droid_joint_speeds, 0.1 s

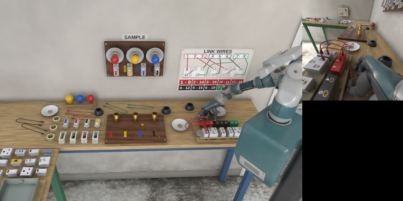R joints 79 60 -119 77 -19 47 115, 473 -235 851, -38 41 -83, 70 72 4, 18, tips 17 24 107, 17 70 108, 6 44 74, -10 40 66, -22 39 59. Torso joints 753. Base. Camera -174 769 1916, 59 -51 -63, -63 -77 3

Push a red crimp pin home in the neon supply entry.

[-0.12, -0.03, 0.06, -0.09, 0.09, 0.04, -0.09, 0.81, 0.000, 0.000, 0.000, 0.000, 0.000, 0.000, 0.000, 0.000, 0.000, 0.000, 0.000, 0.000, 0.000, 0.000, 0.000, 0.000, 0.000, 0.000, 0.00]
